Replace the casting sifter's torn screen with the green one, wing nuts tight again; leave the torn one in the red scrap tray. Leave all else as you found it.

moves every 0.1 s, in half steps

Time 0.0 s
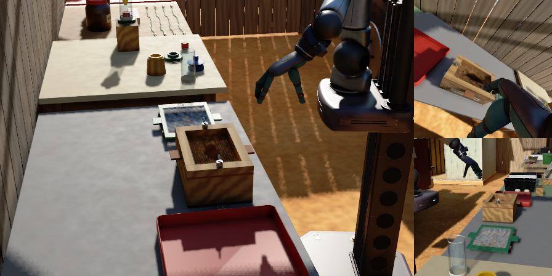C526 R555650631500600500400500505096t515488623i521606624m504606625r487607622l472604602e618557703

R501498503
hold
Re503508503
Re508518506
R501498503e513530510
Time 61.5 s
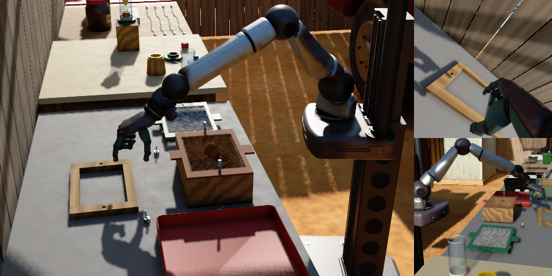C526 R451687619489599499404489475046t515505625i516588626m506543574r490540566l479539559e557602661

R548446509503436497500t501520499i501479498m500500497r500500497l500500497
R553444509503430497500t500505500i500497500m500499500r499500500l500499500
R555444509503428497500t499492500i499511500m500500502r500500502l500500501
R555444509503428497500t499487500r500500502
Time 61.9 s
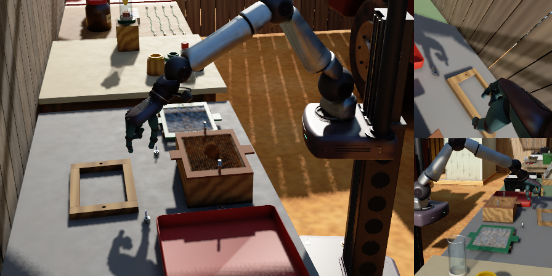C526 R458679620492600498418492443036t515512625i515582626m506543574r490540565l478539559e554596680

R555448509504428495500
R555454509502426494500
R555464509502426494500
R554476511502426494500
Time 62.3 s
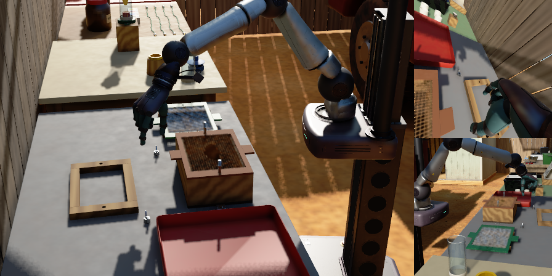C526 R467672621495600498447496415047t515504625i515589626m506543575r490540566l478539559e552597695

R556488512502428494500
R556494512502428494500
R554500511504430495500
R552506510504432495500
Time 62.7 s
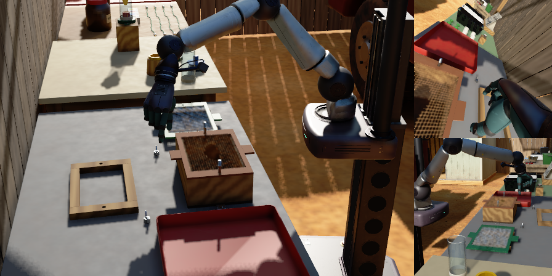C526 R475671622497600499484498401047t515504625i515589626m506543575r490540566l478539559e548601702

R545522507504442495500
R534542507502456496500
R524554505502470496500
R514556503
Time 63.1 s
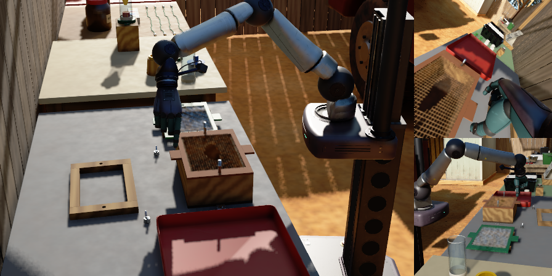C526 R481676623500600500512500401047t515504625i515589626m506543575r490540566l478539559e543606704

R508546501
hold
hold
hold
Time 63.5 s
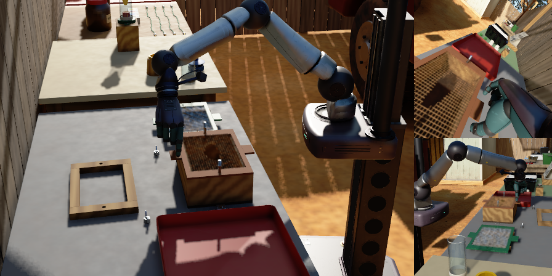C526 R482682623500600500515500401047t515504625i515589626m506543575r490540566l478539559e541608704

hold
R501510503t500503500i500497500
R503522503
R503538503t500503500i500497500
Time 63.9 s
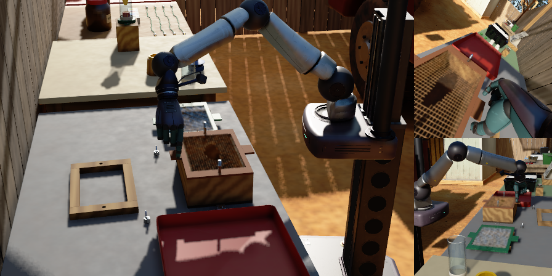C526 R482684624500600500515500401044t515506625i515587626m506543575r490540566l478539559e540609704

R503546503t500503500i500497500
R502546501t500503500i500496500
R502538501t500503500
R502524501t500503500i500496500
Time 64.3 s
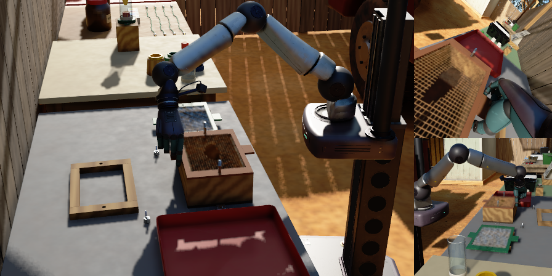C526 R482691623500600500515500401038t515510625i515583626m506543575r490540566l478539559e539611704

Rt500503500i500496500
Rt500503500i500496500
Rt500503500i500495500
Rt500503500i500495500
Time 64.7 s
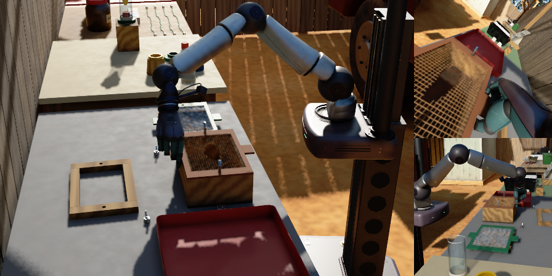C526 R482692624500600500515500401033t515513625i515578626m506543575r490540566l478539559e538612704

Rt500504500i500494500
Rt500504500i500494500
Rt500504500i500494500
Rt500505500i500498500
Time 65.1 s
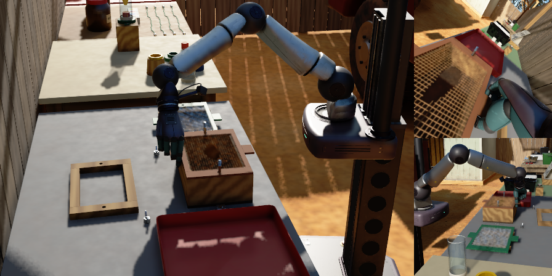C526 R482692623500600500515500401024t515518625i515571626m506543575r490540566l478539559e538612704

Rt500505500
Rt500501500
Rt501513497i502483496m500500498r500500499l501500499
Rt502527492i504469489m500500497r500500497l501500497
Rt503538485i506462482m500500497
